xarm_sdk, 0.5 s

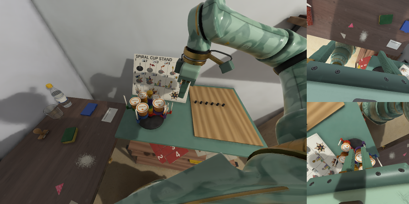R 346 -227 318, -1 8 -100, -71 70 6, 17. L 361 387 346, 0 0 -100, 89 -45 0, 110. Base. Camera 124 -28 577, 62 -24 -75, -36 -93 0
right.set_servo_cartesian([346.2, -227.5, 317.9, 176.5, 2.7, -134.9])
right.set_gripper_position(135)
left.set_servo_cartesian([361.1, 387.2, 346.3, 179.8, 0.1, 63.0])
left.set_gripper_position(850)
base.move(0.0, 0.0, 0.0)

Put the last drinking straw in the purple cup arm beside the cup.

right.set_servo_cartesian([323.4, -304.9, 327.0, 176.5, 2.4, -135.0])
left.set_servo_cartesian([360.9, 386.7, 346.6, 179.8, 0.0, 63.0])
